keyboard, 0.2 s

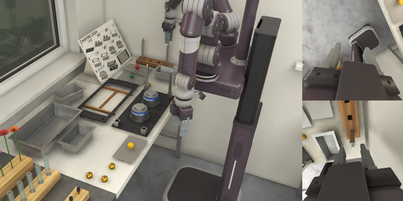R 147 875 2025, 0 100 0, 40 0 92, 40. L 150 841 1070, 0 100 -1, -31 0 95, 60. Base. Camera 1861, 2 55 83, 100 -4 0

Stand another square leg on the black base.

R> f2
